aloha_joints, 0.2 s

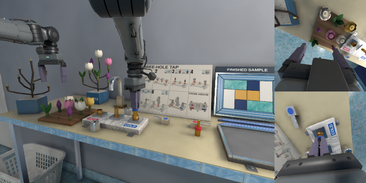R joints -17 1 -1 97 -4 -80 -57, 320 -238 96, 0 0 -100, -89 45 0, 8. L joints -6 1 -11 103 -2 -97 13, 389 172 196, 0 0 -100, 0 -100 0, 94. Torso joints 708. Base. Camera -267 -299 275, 98 9 -20, 9 -100 0
[-0.106, 0.016, -0.195, 1.805, -0.037, -1.698, 0.233, 1.00, -0.299, 0.022, -0.025, 1.697, -0.074, -1.397, -1.001, 0.09, 0.708, 0.000, 0.000, 0.000]

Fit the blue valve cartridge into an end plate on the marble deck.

[-0.107, 0.016, -0.195, 1.805, -0.037, -1.698, 0.232, 1.00, -0.300, 0.024, -0.027, 1.663, -0.074, -1.362, -0.999, 0.00, 0.708, 0.000, 0.000, 0.000]
